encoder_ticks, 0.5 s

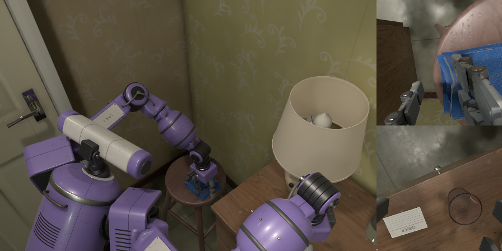R joints 103 146 -51 88 -58 112 -145, 333 -590 1004, -3 4 -100, 77 64 0, 128. L joints 136 33 -115 93 96 -47 77, 579 -109 517, -1 -11 -99, 14 98 -11, 47. Torso joints 154. Camera -132 -687 1947, 50 46 -74, 62 -78 -7
3215,3707,1468,3048,1391,3324,393,128,3597,2427,734,3101,3143,1516,2920,47,154

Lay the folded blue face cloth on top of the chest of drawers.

3215,3707,1469,3048,1390,3324,393,128,3655,2443,714,3125,3176,1429,2945,73,154
